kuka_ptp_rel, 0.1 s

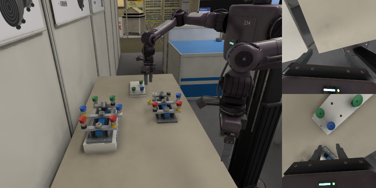R joints 97 62 -117 92 -69 3 -12, 476 -375 116, 0 0 -100, -74 -67 0, 47. L joints 124 68 -136 106 -73 8 92, 436 382 191, 0 0 -100, -52 -86 0, 110. Torso joints 814. Base. Camera 798 792 609, -20 -88 -44, -97 23 -2

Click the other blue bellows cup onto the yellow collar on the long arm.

R: PTP_REL {A1 -0.37, A2 -1.12, A3 -1.01, A4 -3.81, A5 1.06, A6 1.59, A7 -2.32}
L: PTP_REL {A1 0.22, A2 0.07, A3 0.06, A4 0.07, A5 -0.25, A6 0.08, A7 -0.01}
SET_torso({t1 -1.5})
